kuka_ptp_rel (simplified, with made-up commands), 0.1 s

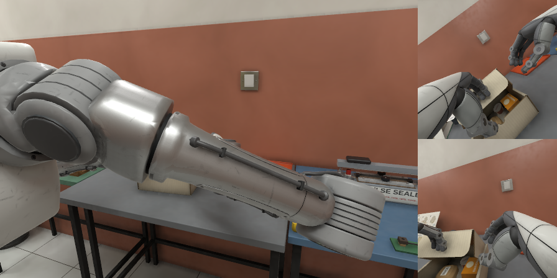R joints 25 63 -51 117 -19 -21 128, 615 -169 973, 34 73 -59, 91 -11 39, 30, tips 15 27 134, 24 74 136, 6 74 136, -11 75 131. L joints 44 21 -66 121 -11 -96 73, 575 -30 956, 42 -4 -91, -90 11 -42, 60, tips 12 -13 134, 25 -89 135, 7 -89 135, -11 -89 131. Torso joints 722. Base. Camera -153 -503 1265, 90 34 -28, 35 -94 -2

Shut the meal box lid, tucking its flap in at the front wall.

R: PTP_REL {A1 9.11, A2 3.55, A3 -8.65, A4 -1.79, A5 1.87, A6 5.22, A7 -0.61}
R: GRIP(30.8)
L: PTP_REL {A1 0.09, A2 -0.03, A3 0.09, A4 0.10, A5 0.11, A6 -0.15, A7 -0.08}
L: GRIP(60.7)
L: SET_middle({middle_x 0.0, middle_y -0.1, middle_z 1.0})
SET_torso({t1 -1.2})
